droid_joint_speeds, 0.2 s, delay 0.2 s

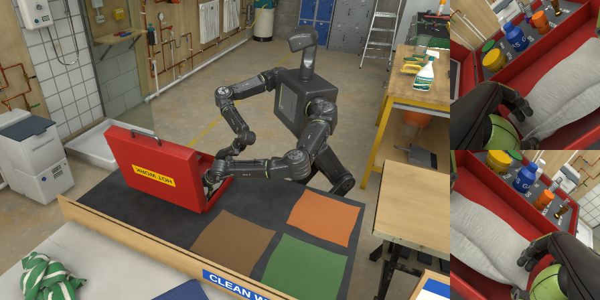R joints 80 -1 -105 94 51 -101 137, 435 48 40, 3 5 -100, 79 -61 -1, 30, tips 15 24 124, 24 69 125, 7 70 126, -10 41 66, -21 39 59. L joints 77 44 -93 77 102 -42 -23, 567 184 42, -7 -5 -100, -65 76 1, 30, tips 15 -24 124, 24 -69 126, 7 -70 126, -10 -40 66, -22 -39 59. Torso joints 410. Base. Camera 819 1230 996, -26 -79 -56, -95 31 1

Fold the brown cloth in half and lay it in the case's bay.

[0.11, 0.03, 0.14, 0.08, 0.10, -0.12, -0.05, 0.69, 0.000, 0.000, 0.000, 0.000, 0.000, 0.000, 0.000, 0.000, 0.000, 0.000, 0.000, 0.000, 0.000, 0.000, 0.000, 0.12, 0.05, 0.04, 0.11, -0.02, -0.13, 0.11, 0.68, 0.000, 0.000, 0.000, 0.000, 0.000, 0.000, 0.000, 0.000, 0.000, 0.000, 0.000, 0.000, 0.000, 0.000, 0.000, 0.001, 0.000, 0.000, 0.00]
